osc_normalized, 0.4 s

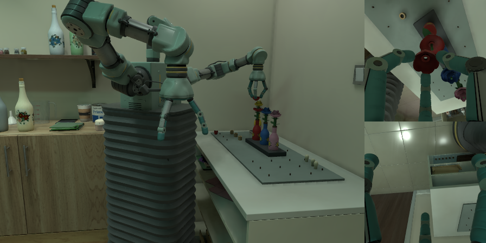R 389 -427 280, 0 0 -100, 0 100 0, 142, tips 0 -82 147, 71 41 147, -71 41 147. L 384 545 299, -1 0 -100, 82 57 -1, 38, tips 0 28 146, 24 -13 146, -24 -13 146. Base. Camera 766 -1101 451, -46 87 -19, 88 47 1

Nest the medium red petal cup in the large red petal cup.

[0.000, 0.000, 0.000, 0.000, 0.000, 0.000, -1.00, 0.000, 0.000, 0.000, 0.000, 0.000, 0.000, 0.000, 0.000, 0.000, 0.036, -0.009, -0.022, 0.005, -0.007, 0.015, 0.67, 0.000, 0.000, 0.000, 0.000, 0.000, 0.000, 0.000, 0.000, 0.000, 0.000, 0.000, 0.000]
